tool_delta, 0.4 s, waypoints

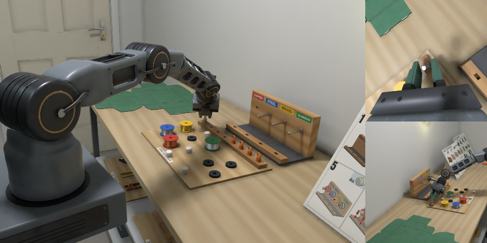R 97 447 1232, 5 77 64, 100 1 -9, 24. Base. Camera 1314, 1 37 93, 100 -2 0

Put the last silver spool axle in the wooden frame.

R499500500500500500476
